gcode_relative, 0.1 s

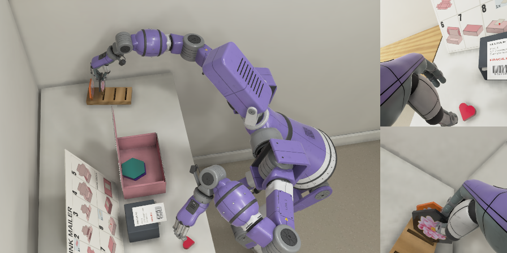R 672 -460 122, 7 -1 -100, 99 -16 7, 1, tips 16 38 123, 20 54 125, 5 53 125, -12 53 121. L 427 319 133, -1 -1 -100, -80 -60 2, 62, tips 15 -9 124, 21 -85 125, 4 -85 125, -13 -86 122. Base. Camera 566 1080 1559, -12 -64 -76, -98 18 1

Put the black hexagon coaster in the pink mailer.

T1 G91 G1 X-2.9 Y3.4 Z20.3 A0.0 B0.0 C0.0 S0.0
T1 M100 (index) -0.9 -1.5 -1.2
T1 M100 (middle) -0.2 -1.5 -0.9
T1 M100 (ring) -0.2 -1.1 -0.4
T2 G91 G1 X0.0 Y0.0 Z0.0 A0.0 B0.0 C0.0 S61.9
